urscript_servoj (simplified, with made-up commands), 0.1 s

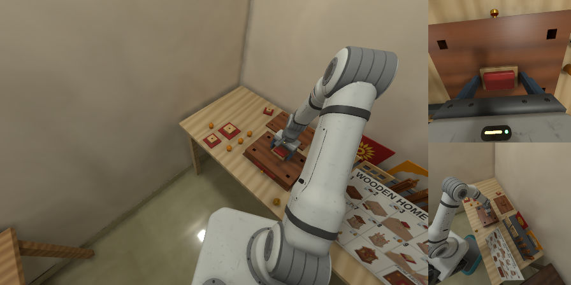R joints 5 45 111 0 24 28, 552 -41 79, 0 0 -100, 54 84 0, 92. Torso joints 537. Base. Camera -5 169 819, 57 15 -81, 26 -97 0
servoj([0.0833, 0.7800, 1.9430, 0.0030, 0.4187, 0.4847])
rq_move(42)
set_torso([0.537])
set_base([0.000, 0.000, 0.0000])

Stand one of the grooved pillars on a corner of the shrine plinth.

servoj([0.0881, 0.7307, 1.9517, 0.0031, 0.4591, 0.4800])
